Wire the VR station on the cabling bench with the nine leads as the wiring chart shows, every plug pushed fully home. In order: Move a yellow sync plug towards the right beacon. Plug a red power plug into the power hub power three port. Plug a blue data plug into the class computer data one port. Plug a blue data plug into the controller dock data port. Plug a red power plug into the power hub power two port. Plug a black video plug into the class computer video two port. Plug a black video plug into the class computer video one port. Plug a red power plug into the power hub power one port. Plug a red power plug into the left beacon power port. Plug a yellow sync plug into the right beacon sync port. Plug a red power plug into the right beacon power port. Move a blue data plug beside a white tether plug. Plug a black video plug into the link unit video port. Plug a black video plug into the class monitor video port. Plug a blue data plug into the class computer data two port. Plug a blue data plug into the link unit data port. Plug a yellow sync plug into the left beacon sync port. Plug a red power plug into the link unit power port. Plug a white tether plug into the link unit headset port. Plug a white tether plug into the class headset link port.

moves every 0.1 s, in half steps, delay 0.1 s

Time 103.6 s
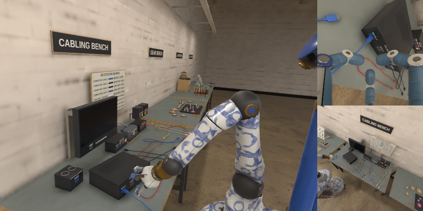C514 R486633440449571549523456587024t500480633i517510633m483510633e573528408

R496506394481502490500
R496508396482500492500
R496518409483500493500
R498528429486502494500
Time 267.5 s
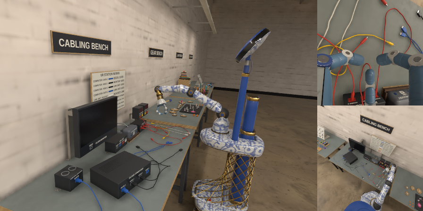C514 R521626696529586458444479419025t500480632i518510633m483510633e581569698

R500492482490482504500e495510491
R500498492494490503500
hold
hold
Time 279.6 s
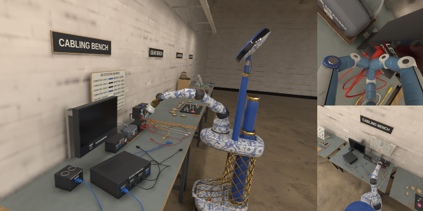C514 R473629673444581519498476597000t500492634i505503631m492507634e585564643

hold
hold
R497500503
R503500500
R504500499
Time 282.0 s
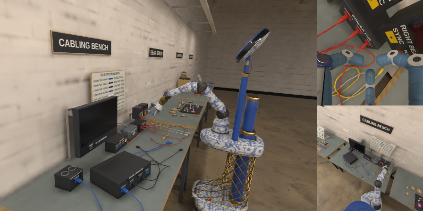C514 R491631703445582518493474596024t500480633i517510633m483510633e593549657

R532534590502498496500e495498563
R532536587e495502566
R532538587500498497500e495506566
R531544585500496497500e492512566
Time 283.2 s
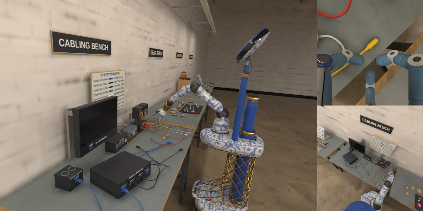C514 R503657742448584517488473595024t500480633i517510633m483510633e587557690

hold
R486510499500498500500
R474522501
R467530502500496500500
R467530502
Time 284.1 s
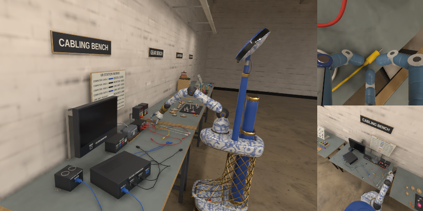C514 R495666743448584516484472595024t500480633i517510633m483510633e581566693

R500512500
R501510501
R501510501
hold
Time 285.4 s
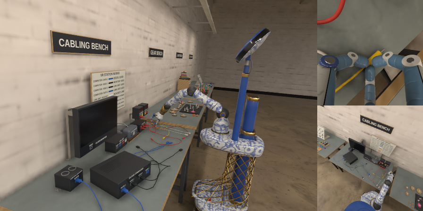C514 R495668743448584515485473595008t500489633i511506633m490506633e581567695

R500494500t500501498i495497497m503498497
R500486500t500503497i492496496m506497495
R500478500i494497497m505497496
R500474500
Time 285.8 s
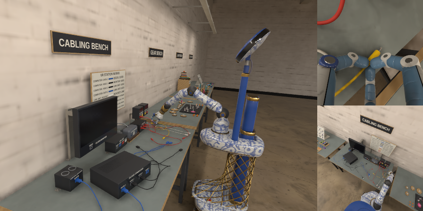C514 R495666743448584515485473595004t500489632i507504631m491506632e581566694

R500474500t500504498m505496497
R501476501
R501486501i498499499
hold
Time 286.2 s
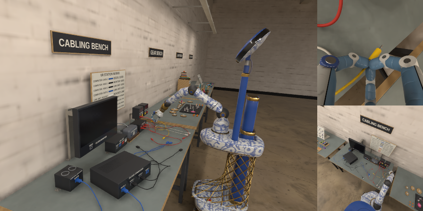C514 R496661743448584515484473595002t500490632i506503630m492505632e582563692

hold
hold
R500474494500502500500t500505497i496498497m507495495
R501448483499502501500t500509494i490495493m512492490
R504438453498504504500t500510493i490494492m513492489
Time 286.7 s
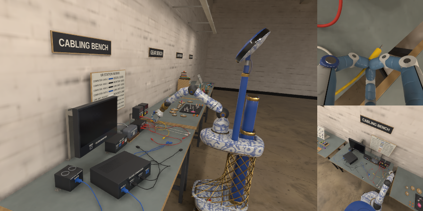C514 R495659743448584516485473595001t500490632i506503630m492505633e583562691

R508440425497508505500i489494492m514491488
R509442411497510505500t500511492i489494491
R509446408497508505500i488493490m515490487
R509448408497508505500t500512492i487493490m516490486
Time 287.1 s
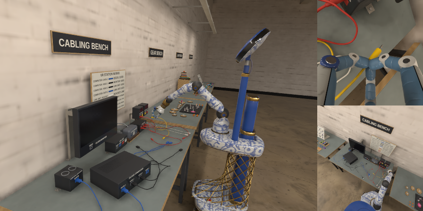C514 R497645729445582517491474596001t500490632i505503630m492505633e589552680

R509446408497510505500t500513491i487493489m516489485
R508446407497510505500t500513490i486492488m517489484
R505450410497508505500t500514489i485492487m518488483
R491462430497508505500
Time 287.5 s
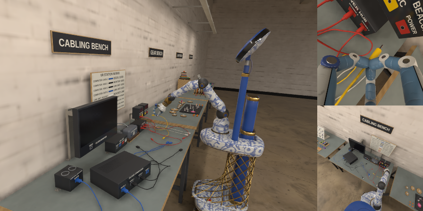C514 R499633709442579518498476597000t500491633i505503630m492506633e598543665

R473478455497508505500t500515489i484491486m519488482
R463496482t500515488i483491485m520487481
R467506502t500516487i483490484m520487480e472524490
R483506508t500517487i482490483m521486479
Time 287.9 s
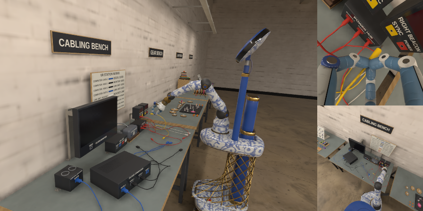C514 R494628698440578520504478598000t500491633i505503631m492506633e599545655

Rt500517486i482489482m522486478
R500498500
hold
R497500500
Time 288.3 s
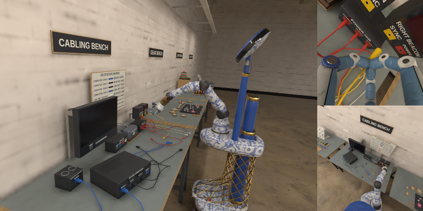C514 R492629699440578520504478598000t500491633i505503631m493506634e597547655

R490500501500500503500
R481502503501500504500
R480502507
R484500506
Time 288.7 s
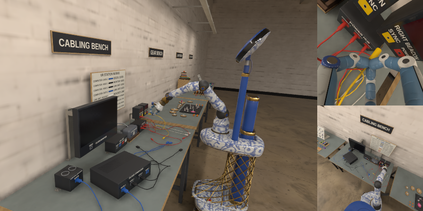C514 R490629699439577520504478597000t500491633i505503631m493506634e595548655

R491498502
hold
hold
hold
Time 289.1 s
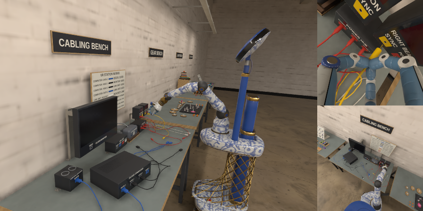C514 R487629700439576520504478597000t500491633i505503631m493506634e594549656

R496500501
R490500504
R488500505
R490500507
R490500504501502501500
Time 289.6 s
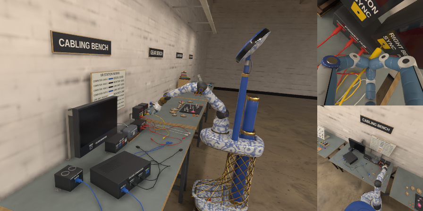C514 R486629700439577520504478597000t500491633i505503631m493506634e592550656

R486500505t500519484i479488479m524485474
Rt500521481i477487475m526484470
Rt500523479i476486472m528483466
R488502508
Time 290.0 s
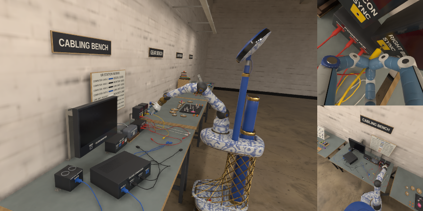C514 R485629700439576521505478597000t500491633i505503631m492505633e592551655

hold
R490502507
R498502504
R508502500
R514502498
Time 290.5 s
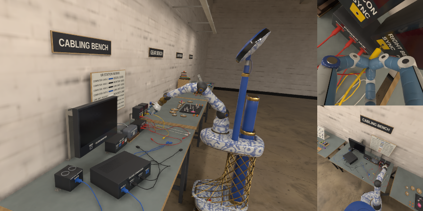C514 R486629700439576521505477597000t500491633i505503631m492506634e592551656

R516500497499500499500t500522481i477486474m527483469
Rt500518484i480488480m524485475
R497500500t500517486i481489482m522486477
hold
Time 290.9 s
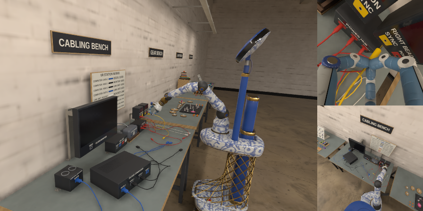C514 R488629700439577521505478597000t500491633i505503631m492506634e594549656

hold
hold
R496498501
R490498504
R488498505
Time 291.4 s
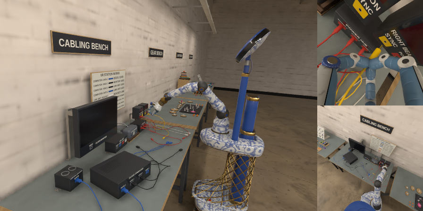C514 R487629700439577521505478597000t500491633i505503631m492506634e593549655

R488500505501500501500
R490500504
R487500506t500520483i479488478m525485473
Rt500521481i477487475m527484470
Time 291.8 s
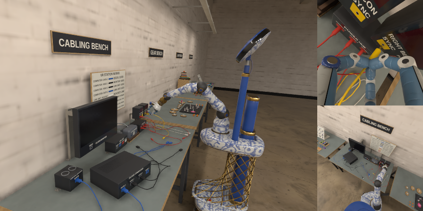C514 R486629700439576521505478597000t500491633i505503631m492505634e592551656

R488500508t500523479i475486471m529483466
hold
hold
R500502503
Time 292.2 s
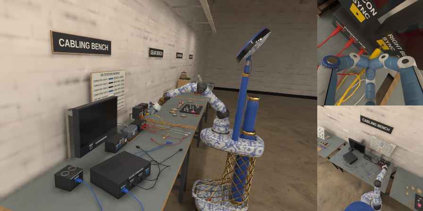C514 R485629700439577521505478597000t500491633i505503631m492505634e592551656

R510502499
R516502497501498504500
R517498492502496509500t500520482i478487476m526484471
R510498496503496506500t500518485i481489481m523486476
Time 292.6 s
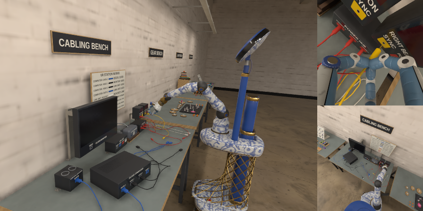C514 R487629700438575521505477597000t500491634i505503631m492506634e594549656

R500498500
R496500501m523486477
hold
R500500500
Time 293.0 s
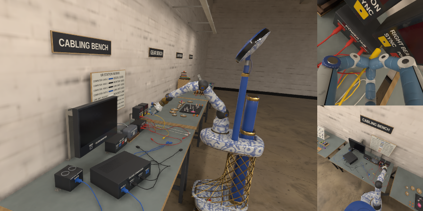C514 R488629700435573521504476597000t500491634i505503631m492506634e596547658

hold
hold
R496500501500500503500
R489500502501500504500
R487500504
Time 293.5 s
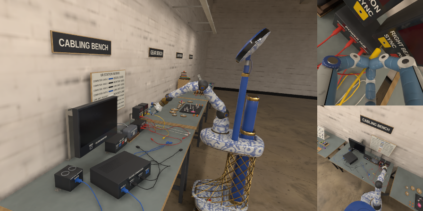C514 R487629700434573521504476597000t500491634i505503631m492506634e595547658

R488500505
R488498505
R487498506t500520483i479487478m525484473
R487500506t500522480i477486474m527483469
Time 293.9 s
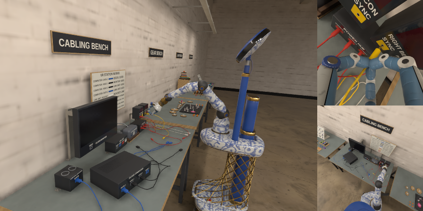C514 R486629700434573521504476597000t500491634i505503631m492506634e594548658

Rt500523478i475485470m529482465
hold
hold
R499502501
R509502498
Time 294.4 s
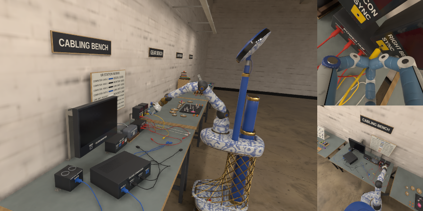C514 R486628700434573520504476597000t500491634i505503631m492506634e594548658

R514502495499502499500
R516496494497504497500t500521482i478487476m526484471
R507498499t500518485i481489481m523485476
R499500501
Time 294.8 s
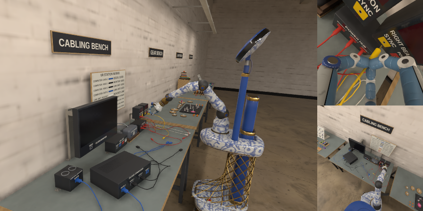C514 R488629699435573521505477597000t500492634i505503631m492506634e596547657

R497500503
hold
hold
hold
R494500503
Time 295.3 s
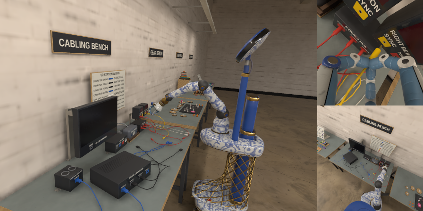C514 R488629699435573521506477597000t500491634i505503631m492506634e595547657

R491500505
R488500505
R487498504
R488498505
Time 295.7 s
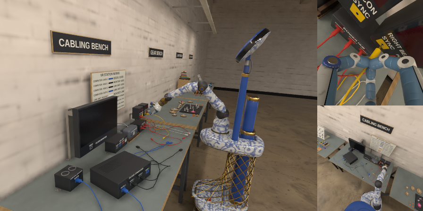C514 R486629700436574521505477597000t500491634i505503631m492506634e594548657

R487500506500500500500t500520482i478487477m525484472
Rt500522480i477486474m527483469
Rt500524478i475485470m529482465
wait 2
R499502501
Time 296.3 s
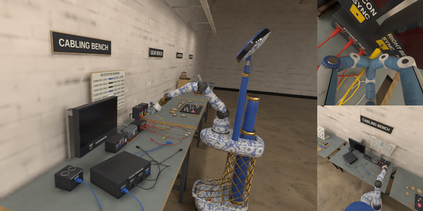C514 R486628700436574521505477597000t500491634i505503631m492506634e593549657

R509502498
R514504495502494509500
R517502495506490516500t500521481i477487475m526483470
R511496501505494512500t500519483i479488479m524485474
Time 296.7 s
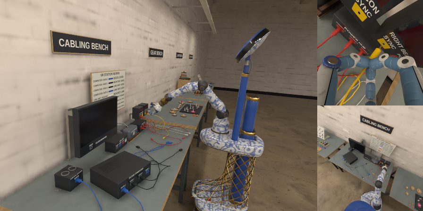C514 R487629700434572520504476597000t500492634i505503632m492506634e596546660

R500496500t500518485i480488481m523485476
R496500498
hold
hold
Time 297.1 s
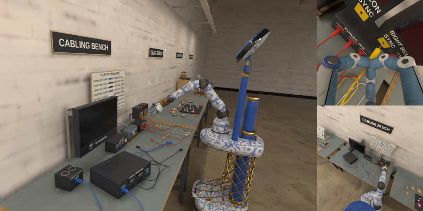C514 R488629700429568520503474597000t500491634i505503632m492506634e598544665

hold
R496500501500500503500
R490500504498502504500
R488500505
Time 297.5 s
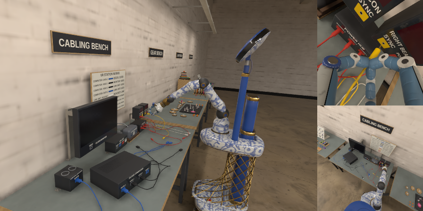C514 R487629700429567520503475597000t500491634i505503632m492506635e598544666

R487500504
R490500504
R490498504t500519483i479488478m525485474
Rt500521481i477487475m527484470
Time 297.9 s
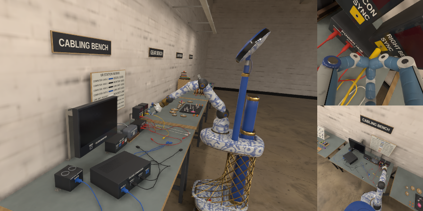C514 R485629700429567520504475597000t500491634i505503632m492506635e596545666

R494500503t500523478i475486471m528482466
Rt500524477i474485469m529482464
hold
R497500503
R493500504
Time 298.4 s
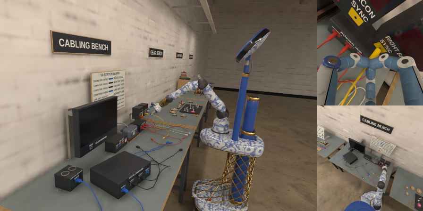C514 R484629701428567520504475597000t500491634i505503632m492506634e596546666

R487500506
R483500508
R481500509
R483500508
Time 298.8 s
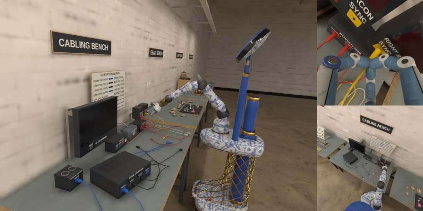C514 R483629701429567520504476597000t500491634i505503632m492506634e594547665

hold
hold
R497500503
R503500500
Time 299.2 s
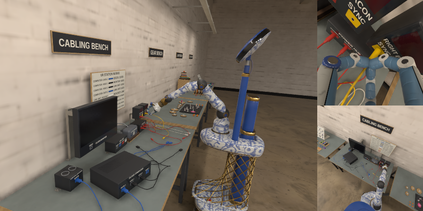C514 R483629701429567520504475597000t500491634i505503632m492506634e594547665

R504500499
Rt500523479i476486472m528483467
Rt500523478i475485471m529482466
Rt500524477i474485469m529482464
hold
R499500501t500516484i482489479m522486475
R497500503t500501493i498498493m506495490
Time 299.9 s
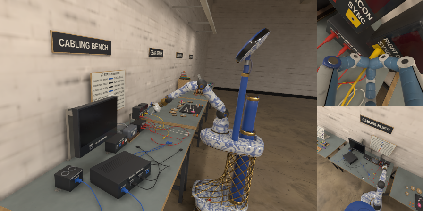C514 R483629701428567520504475597000t500492634i505503632m492506635e595546666

R497498503t500490498i511506500m492503497
R503494500t500489500i513507502m490505499
R520478493t500488502i511507504m489506501
R536464489t500495501m494503501
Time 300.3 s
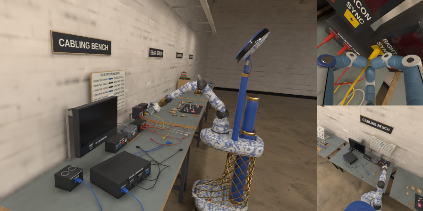C514 R483628701428567520504475597014t500484632i512507631m488507631e595546665

R546458485t500499500m498501501
R549460486t500502500m501500500
R545476487
R535492488
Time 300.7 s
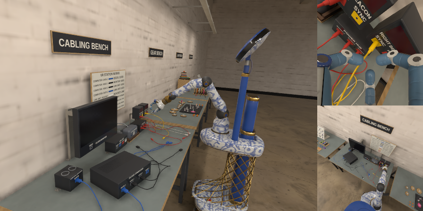C514 R492620699428566520504475597025t500479633i517510633m482510633e605539663

R519500494
hold
hold
hold
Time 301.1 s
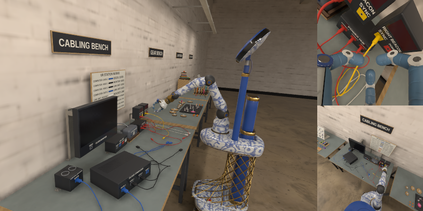C514 R497619697428567520504475597024t500480633i517510633m483510632e609537662

hold
B496503500
B489509500
B481515500
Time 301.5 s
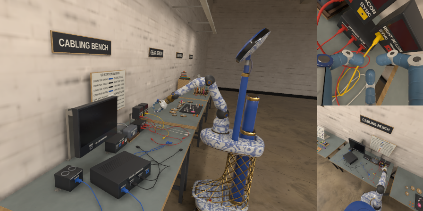C514 R498619695429567520504475597024t500480633i517510633m483511632e610537660

R502498496 B476520501
B472523501
B469525500
B469525500
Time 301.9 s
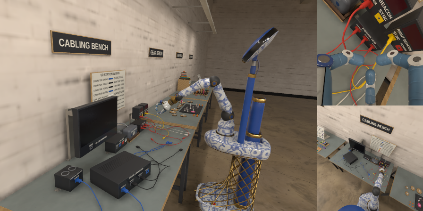C514 R505619683428567520504475597024t500480633i517510633m483510632e616537650

B471523501
B476520501
B482515500
B489509500
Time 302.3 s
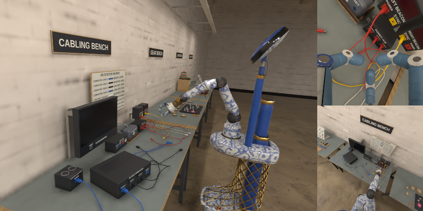C514 R513619670428567520504475597024t500480633i517510633m483510632e625537636

hold
hold
hold
hold
